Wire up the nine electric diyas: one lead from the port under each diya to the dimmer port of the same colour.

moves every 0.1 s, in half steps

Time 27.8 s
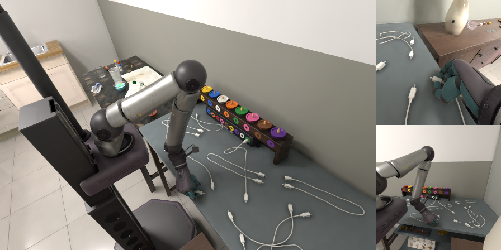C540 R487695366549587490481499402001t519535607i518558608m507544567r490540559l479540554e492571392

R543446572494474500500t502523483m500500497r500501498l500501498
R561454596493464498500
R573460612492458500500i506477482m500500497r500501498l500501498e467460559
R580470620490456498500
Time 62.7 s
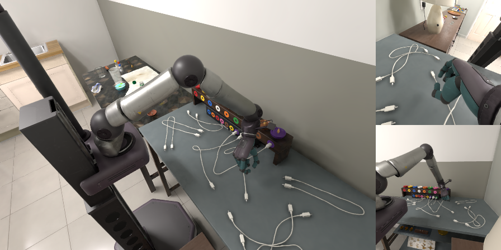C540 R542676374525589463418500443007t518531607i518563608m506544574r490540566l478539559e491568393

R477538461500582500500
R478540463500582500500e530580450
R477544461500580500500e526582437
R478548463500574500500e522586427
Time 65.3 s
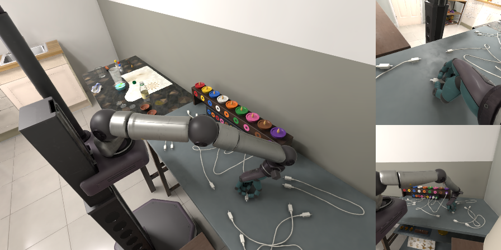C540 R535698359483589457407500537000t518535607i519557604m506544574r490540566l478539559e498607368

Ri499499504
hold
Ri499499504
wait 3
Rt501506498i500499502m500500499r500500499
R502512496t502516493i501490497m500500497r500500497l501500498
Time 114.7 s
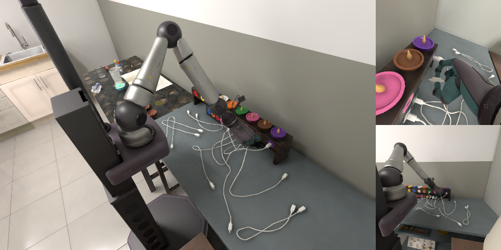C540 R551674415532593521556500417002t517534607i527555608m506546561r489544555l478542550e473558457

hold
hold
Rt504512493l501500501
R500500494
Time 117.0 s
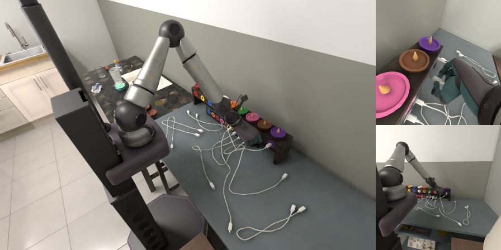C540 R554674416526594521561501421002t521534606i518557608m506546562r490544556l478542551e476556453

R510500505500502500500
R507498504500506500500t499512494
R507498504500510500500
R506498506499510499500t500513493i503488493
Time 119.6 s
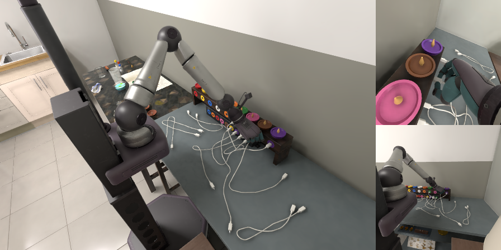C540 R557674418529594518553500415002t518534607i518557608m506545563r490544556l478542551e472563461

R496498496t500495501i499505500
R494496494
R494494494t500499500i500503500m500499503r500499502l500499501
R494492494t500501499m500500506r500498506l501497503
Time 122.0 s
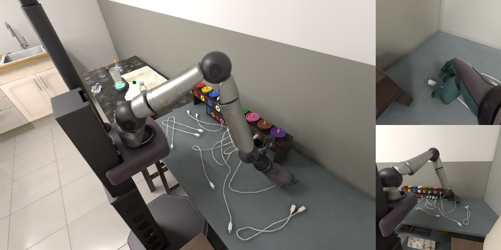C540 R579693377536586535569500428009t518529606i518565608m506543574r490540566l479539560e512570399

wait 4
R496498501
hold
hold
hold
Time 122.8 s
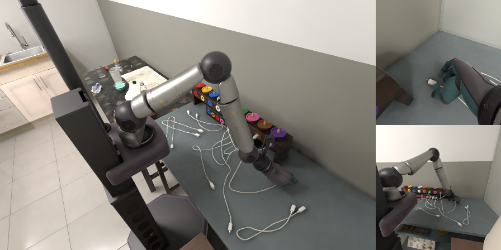C540 R579693377536586535569500428009t518529606i518565608m506543574r490540566l479539560e512570399

R503504506500490500500
R507512510500482500500
R510520513500478500500
R510524513499480499500
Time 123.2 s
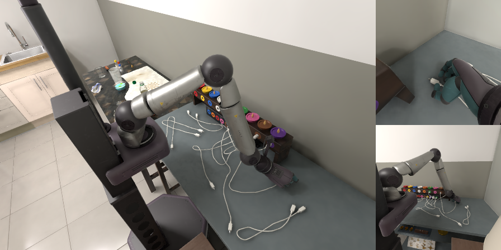C540 R580695379533587537574500433009t518529606i518565608m506543574r490540566l479539560e513571395

R505524511
R504522510t500505500i501495500e510524502
R500516506500498500500e507518504
R500510503i500495500e504512504
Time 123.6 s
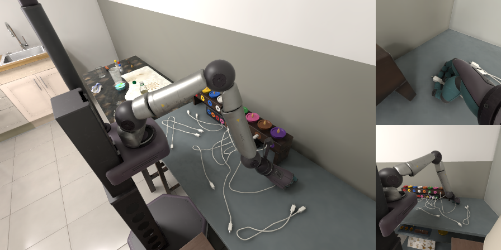C540 R581699380532587539578500437003t518533606i519560608m506543574r490540566l479539560e514575394

Ri500495500e503506503
Rt500501498i500496498r500500499
Rt501511493i502488493m500500498r500500497l500500498
Rt502520488i504482487m500500497
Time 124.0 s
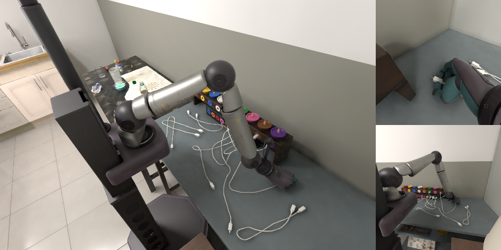C540 R581700380531587539578500437002t518534605i518558607m506543573r490540565l479539559e514575394

Rt503522487i505480486m500500497r500500497l501500497
Rt503524486i505478485m500500497r500500497l501501497
R499494499t503524485m500500497r500500497
R497484500m500500497r500500497l500500498
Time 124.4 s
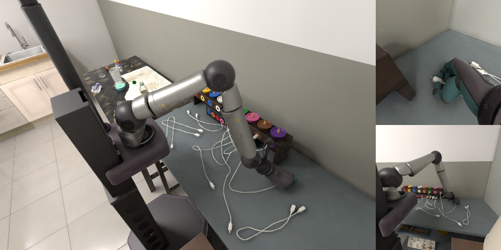C540 R581699380531587539578500437001t518535606i518558608m507543569r490540561l479540555e514575394

R493466496i505477483m500500497r500500497l500500498
R485444490500502500500
R469424479500506500500i505477482m500500497r500501498l500501498
R455412473500510500500
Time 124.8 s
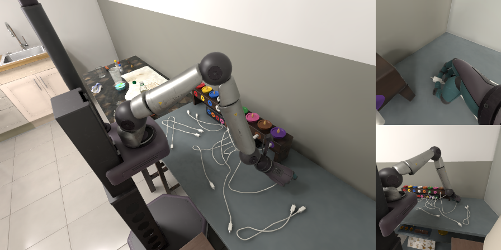C540 R579692379532587538577500436001t518535606i519558608m507543566r490540559l479540553e511568394

R441410473500514500500
R430410475500518500500m500501498r500501498l500501499e446414518
R420416488500520500500e443418532
R412422500500520500500e438422545
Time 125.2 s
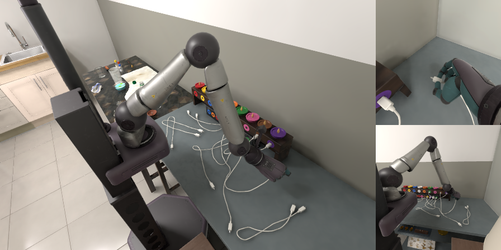C540 R569678375535587535571500430001t518535606i519558608m507544563r490541557l478541552e503554396

R406430514500520500500m500501500r499502499l500501499e435428553
R406438526500520500500e433436560
R410452544500516500500e439448569
R413466563500514500500
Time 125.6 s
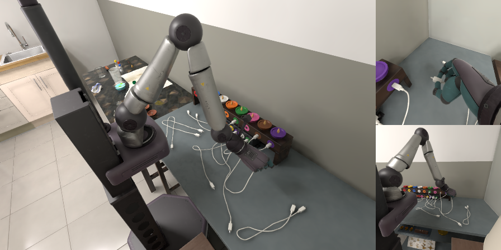C540 R553667379539587531562499422001t518535606i519558608m507545563r490543556l478542551e492543405

R420480578500510500500
R421490588500508500500
R424494591500506500500
R424496594501506501500
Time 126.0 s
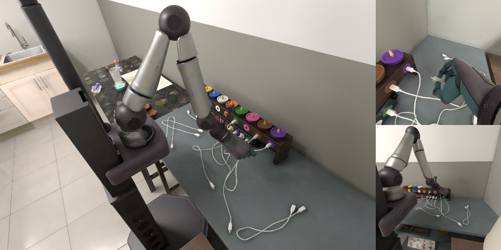C540 R542665392541587529558499419001t518535606i519558608m507545563r490543556l478542551e484539419

R425496596500506500500
R427498597
R429504597500504500500
R432508597
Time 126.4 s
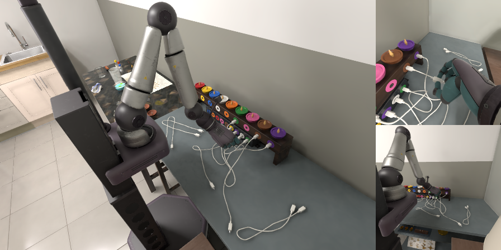C540 R530665408542587528556499417001t518535606i519558608m507545563r490543556l478542551e473538434

R432510597e420510581
R434512599e414512578
R435512600
R438514600
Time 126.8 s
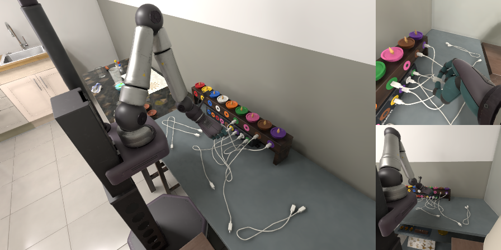C540 R518667426542586527556499417001t518535606i519558608m507545563r490543556l478542551e460540447

R441518600
R445524602
R456532602499500499500
R469540601494500497500
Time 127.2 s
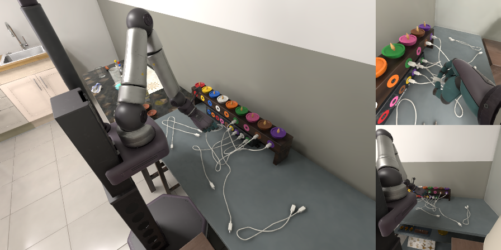C540 R510671444543586527556498417001t518535606i519558608m507545563r490543556l478542551e449543455

R495550593488500490500
R518562583481500485500
R537574562481500485500
R548580542483500488500
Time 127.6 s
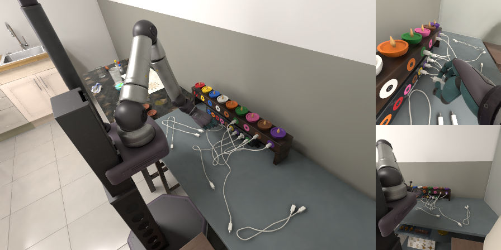C540 R513681457549585518555486418001t518535606i519558608m507545563r490543556l478542551e448556466

R552574525
R546562517
R535544511
R522526506
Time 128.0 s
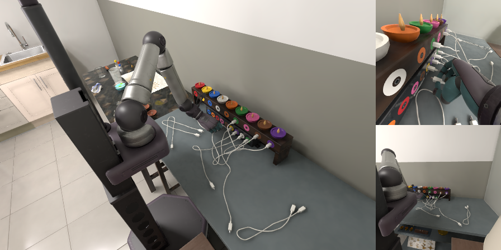C540 R520691460550585516555483418001t518535606i519558608m507545563r490543556l478542551e453569473

R513512502
Ri505477481
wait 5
R499500496
hold
hold
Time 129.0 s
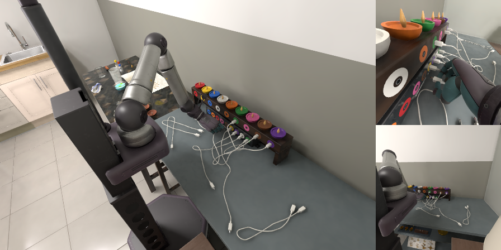C540 R521692460550585516555483418001t518535606i519558608m507545563r490543556l478542551e455571473

R500498497
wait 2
R508498500499496501500
R515498505496494504500
R520498509496494504500t504523485
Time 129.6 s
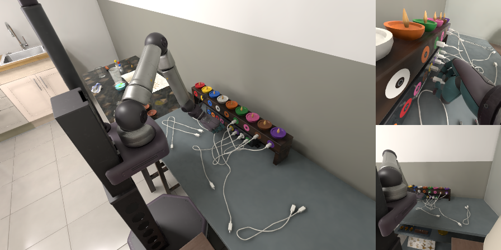C540 R522692460549585516556483419001t518535606i519558608m507545563r490543556l478542551e455570473

R520498509
R517498509
R513498507
R510498505e501504501
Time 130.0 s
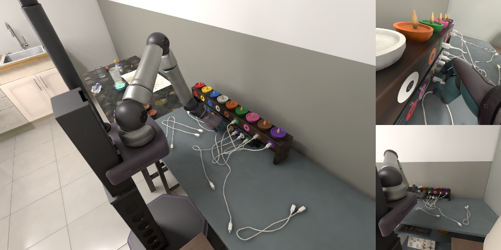C540 R525692462548586515558482420001t518535606i519558608m507545563r490543556l478542551e457570472

R507498504501504499500e500504503
R507498504501508499500
R508498506501510499500
R511498506501510499500
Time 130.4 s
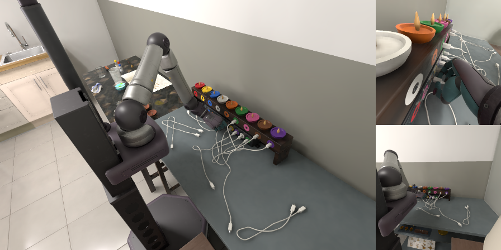C540 R526692463549586514555482418001t517535606i519558608m507545563r490543556l478542551e458571472

R511500506501510499500
R513500507
R513498507
R513498507
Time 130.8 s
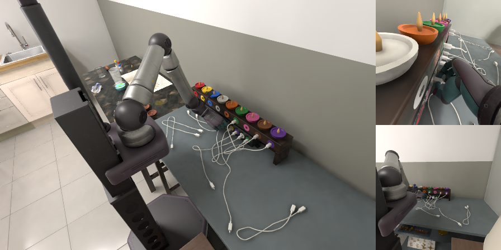C540 R528692464550586512551482416001t517535606i519558608m507545563r490543556l478542551e460571472

R513498507
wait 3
R510500505
R506500503t504518490i504481486
R503500500t501506497i501493496
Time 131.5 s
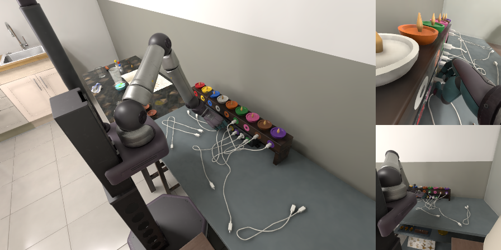C540 R528692464550586512551482416001t516535606i518558608m507545563r490543556l478542551e460571472

R499500499t500499500i500501500
R497500497t500496501i500503500
R496498496i500504500
R496496496
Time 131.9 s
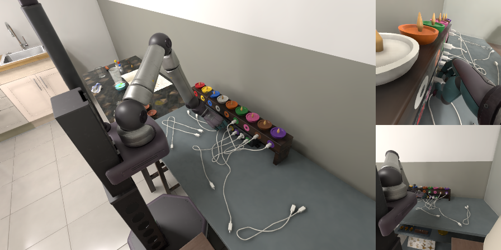C540 R528692464550586513551482416006t516532607i518561608m507545563r490543556l478542551e460571472

R494494494t500500499
R494490494
R492486491t501499500i500502500m500499505r500498504l501498503
R481474485i499502500m500500506r500499504l501497504
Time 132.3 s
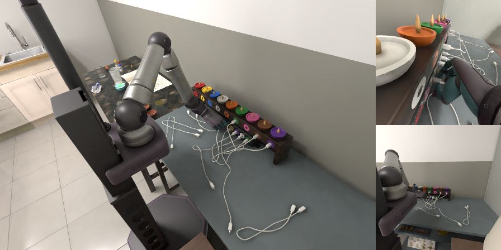C540 R527691464550586513551482416007t516531606i518563608m507545564r490542557l478542551e459570472

R470462474m500500506r500498507l500499503
R463442452m500500506l500499502
R466430433501500501500r500500504l500500502
R485422409m500499504r500500502e477422456
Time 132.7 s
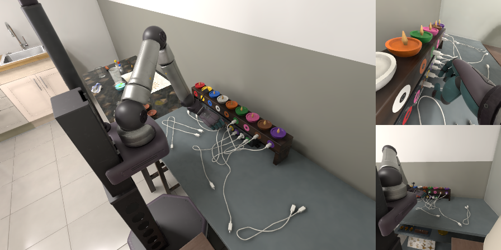C540 R522683458550586513551482416009t517530607i517564608m507544572r490540563l478540555e455561468

R510424391503502503500m500500502r500500502l501500502e490428449
R534438376503502503500m500500501
R553458367504502504500l500500502
R563478360504502504500r500500501l500500502
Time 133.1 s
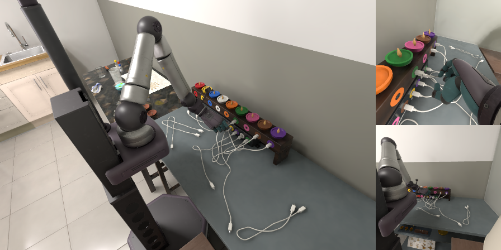C540 R526672439549586514551485416009t517530607i517564608m507544574r490540565l479540558e456551460

R569492358504502504500
R569500355504502504500
R572504355504502504500
R572506355504502504500
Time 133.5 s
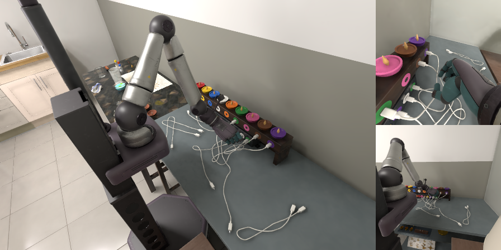C540 R537672416547587516551488415009t517530607i517564608m507544574r490540566l478540559e471551453

R573508356504500504500
R572510358504500504500
R572512358504500504500
R572516358504500504500
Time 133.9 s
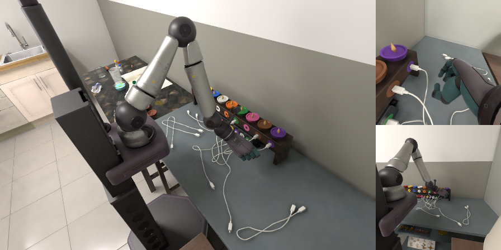C540 R549674394544588518551492414009t517530607i517564608m507544574r490540566l478540559e490551433

R573520356504500504500
R572524358506502503500
R572528358506502503500
R572532360506502503500
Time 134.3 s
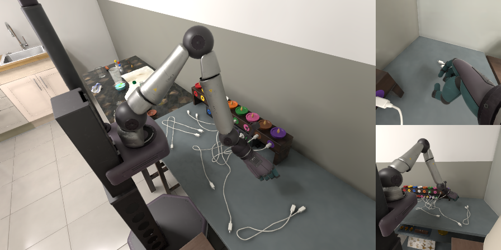C540 R562678371543588520550495414009t517530607i517564608m507544574r490540566l478540559e502555411

R573534362504500504500
R571538366503500503500
R568540375503500503500
R559546400503502503500
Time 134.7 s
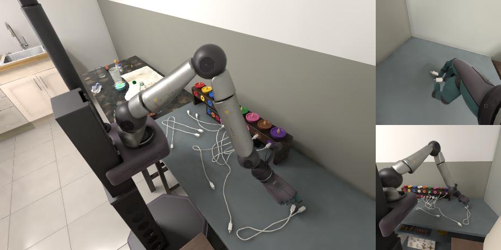C540 R572683352541589522550498414009t517530607i517564608m507544574r490540566l478540559e508562389

R549550429
R535546464
R522536485
R510522499
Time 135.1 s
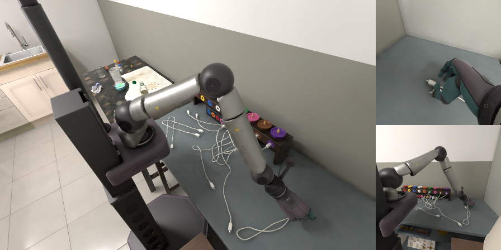C540 R581691340539589523550500413009t517530607i517564608m507544574r490540566l478540559e511571380

hold
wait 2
R499498501
hold
hold
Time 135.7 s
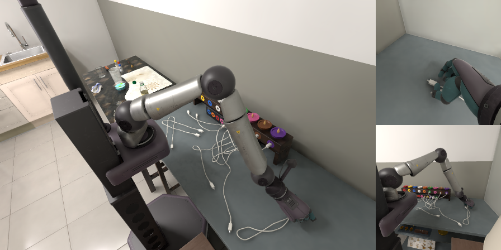C540 R582693340540589522550500413009t517530607i517564608m507544574r490540566l478540559e512573380

hold
R497498503
R496496504
hold
hold
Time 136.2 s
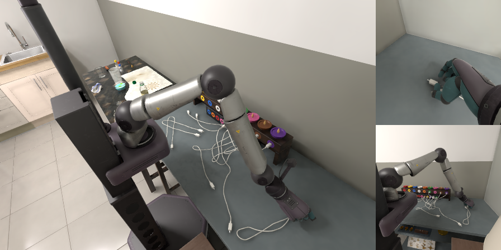C540 R581693341540589522550500413009t517530607i517564608m507544574r490540566l478540559e512573381

hold
hold
R506504506500502500500
R512510510500506500500
R521520516500510500500
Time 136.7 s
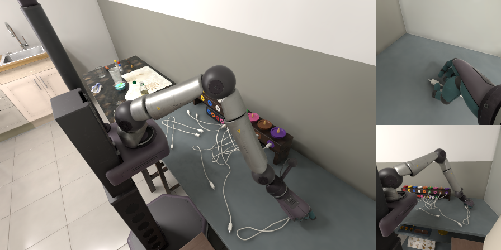C540 R582694342540589522549500413009t517530607i517564608m507544574r490540566l478540559e512574382

R522526518500512500500
R519526512500514500500
R511524503500516500500
R505518487500526500500
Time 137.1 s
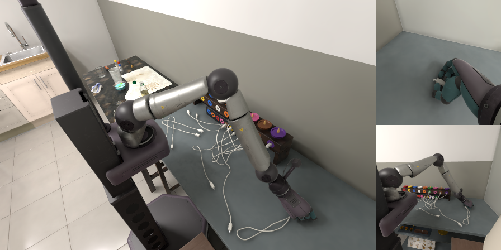C540 R586699343541589519541500409009t517530607i517564608m507544574r490540566l478540559e516580390

R504510475500538500500
R499504467500548500500
R495502463500552500500m499500502
R494494470499542499500
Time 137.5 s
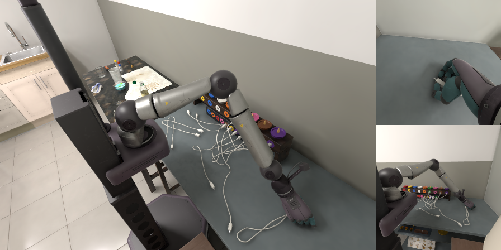C540 R586700337544589508517500401009t518529607i518564608m506544574r490540566l478540559e518589404

R492486477499528499500t500501499
R489476488499506499500
R486468497501484499500
R477472502501460499500e485396379
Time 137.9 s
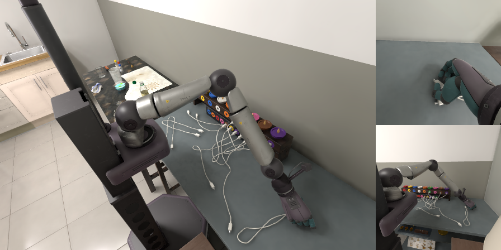C540 R585697335545589505512500401008t518530606i517564608m506544575r490540566l478540559e518590408

R471478508500438497500e471390321
R467486515502422496500e451406282
R468486519504414493500
R470486520506414492500
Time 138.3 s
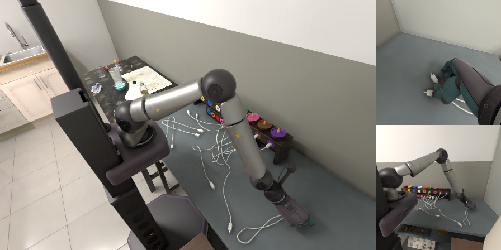C540 R580696337540589522547501412008t518530606i517564608m506544575r490540566l478540559e512574378

R471484519506418492500
R474486516504430493500
R479488509503446494500
R484490504502466496500
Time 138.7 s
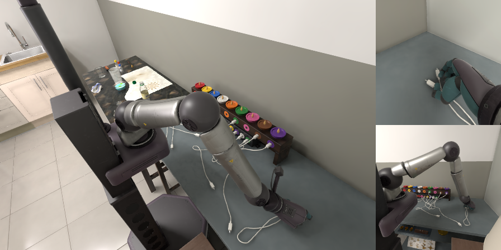C540 R575694341530587540580500440008t518530606i517564608m506544575r490540566l478540559e497572348

hold
R496498501
hold
R499500501500498500500
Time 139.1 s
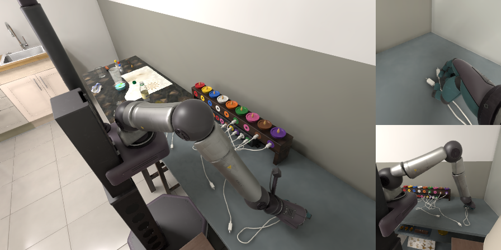C540 R574693341528587541582500443008t518530606i517564608m506544575r490540566l478540559e493574342

hold
hold
hold
R497498506500506500500t500499500
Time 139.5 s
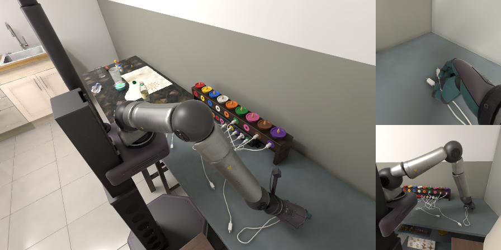C540 R574693341528587541583500444008t518530606i517564608m506544575r490540566l478540559e493574342

R497498508500510500500
R497498514500514500500
R497498514500514500500
hold
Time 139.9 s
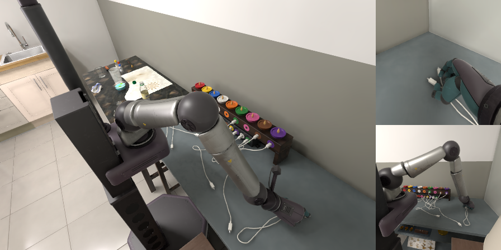C540 R574693343531587539579500438009t518530606i517564608m506544575r490540566l478540559e496572347

R498498504499506499500
hold
hold
hold
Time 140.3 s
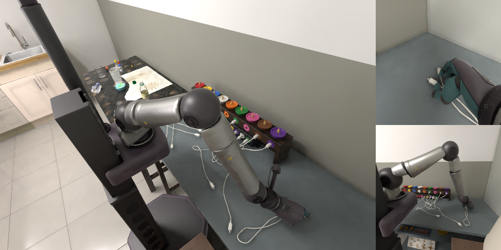C540 R574693343532587538577500437009t518530606i517564608m506544575r490540566l478540559e498571350

hold
R505502511
R515508522
R522516532501500501500
